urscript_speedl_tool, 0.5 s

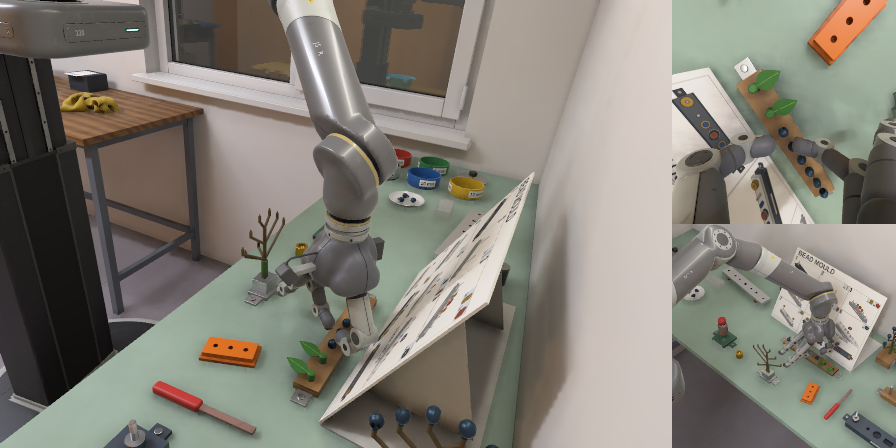R 40 455 516, 0 100 0, -53 0 85, 20, tips 0 -23 158, 30 122 159, 0 20 160, -30 125 157. Camera 494, 4 46 89, 100 -9 0

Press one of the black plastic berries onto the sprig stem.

speedl(in_tool([0.003, -0.001, 0.034, 0.00, 0.00, 0.00]), a=5)
rq_move(222)
set_thumb([0.000, 0.000, 0.000])
set_index([0.000, 0.000, 0.000])
set_middle([0.000, 0.000, 0.000])
set_ring([0.000, 0.000, 0.000])
